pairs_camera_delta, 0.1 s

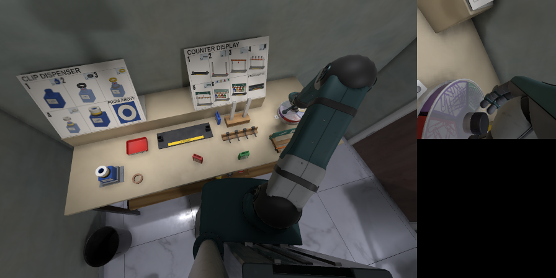R 500 -190 928, 48 38 79, -5 -89 46, 48, tips 15 16 125, 24 78 126, 6 78 125. Base. Head 2 62. Camera 804, 0 -47 -88

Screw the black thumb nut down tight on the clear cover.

position x=-1 y=+1 z=+0 rotation rx=-0.5 ry=+0.8 rz=-2.7 grip=+1 thumb thumb_x=+0 thumb_y=+0 thumb_z=+1 index index_x=+0 index_y=+0 index_z=+0 middle middle_x=+0 middle_y=+0 middle_z=+0 | base forward=+0 left=+0 turn_left=+0.0
